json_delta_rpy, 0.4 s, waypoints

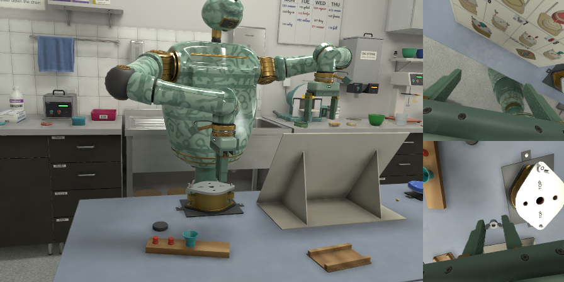R 433 -189 143, 1 0 -100, -97 25 -1, 30. L 383 239 296, 0 0 -100, 0 -100 0, 110. Base. Camera 1243 -685 443, -85 48 -20, 48 87 4

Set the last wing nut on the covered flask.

{"right": {"position": {"x": -76.9, "y": 75.2, "z": -14.6}, "rotation": {"roll": 0.0, "pitch": 0.2, "yaw": 7.3}, "grip": 0.24}, "left": {"position": {"x": 0.1, "y": 0.2, "z": 0.0}, "rotation": {"roll": 0.0, "pitch": -0.1, "yaw": 0.0}}}
